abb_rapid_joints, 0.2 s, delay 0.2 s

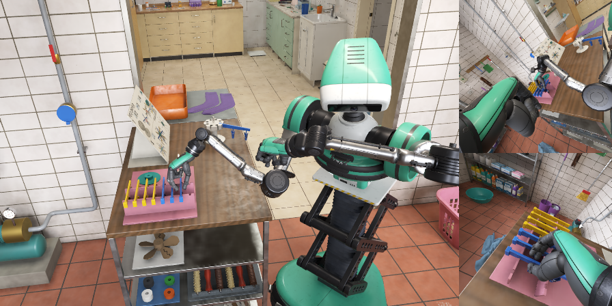R joints 62 -16 55 113 -24 -96 -19, 523 -447 93, 21 24 -95, 78 -63 2, 13, tips 15 32 124, 23 61 125, 7 60 124, -10 40 66, -21 40 59. L joints -50 145 82 97 147 -46 -39, 452 -79 306, 0 -36 -93, -2 93 -36, 0, tips 21 -44 80, 17 -48 124, 6 -44 74, -10 -40 66, -22 -39 60. Torso joints 190. Base. Camera 1230 525 907, -62 -61 -49, -69 72 -4
T_ROB_R: MoveAbsJ [62.1,-15.9,55.1,112.7,-24.0,-95.6,-19.5], vmax, fine, tool0;
T_ROB_R: g_MoveTo 13.2;
T_ROB_R: Set_thumb [14.9,32.4,124.2];
T_ROB_R: Set_index [23.3,61.3,125.2];
T_ROB_R: Set_middle [6.8,59.9,124.3];
T_ROB_R: Set_ring [-9.9,40.2,66.0];
T_ROB_R: Set_little [-21.1,39.5,59.4];
T_ROB_L: MoveAbsJ [-50.1,145.3,82.3,97.4,147.1,-45.8,-38.5], vmax, fine, tool0;
T_ROB_L: g_MoveTo 0.0;
T_ROB_L: Set_thumb [20.7,-43.9,80.3];
T_ROB_L: Set_index [17.2,-47.6,124.5];
T_ROB_L: Set_middle [5.8,-43.7,74.3];
T_ROB_L: Set_ring [-9.9,-40.0,66.4];
T_ROB_L: Set_little [-22.1,-38.6,59.7];
Set_torso [190.5];
Set_base [0.0,0.0,0.0];

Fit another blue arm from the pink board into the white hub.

T_ROB_R: MoveAbsJ [61.2,-15.9,55.3,112.5,-23.5,-95.4,-19.1], vmax, fine, tool0;
T_ROB_R: g_MoveTo 4.8;
T_ROB_R: Set_thumb [14.9,36.6,124.2];
T_ROB_R: Set_index [23.3,55.9,125.3];
T_ROB_R: Set_middle [5.8,56.5,125.2];
T_ROB_R: Set_little [-20.8,39.5,59.5];
T_ROB_L: Set_thumb [20.6,-44.3,80.2];
T_ROB_L: Set_index [17.5,-48.3,124.4];
T_ROB_L: Set_middle [5.9,-43.1,74.5];
T_ROB_L: Set_ring [-9.9,-40.0,66.3];
Set_base [-0.1,0.0,0.0];
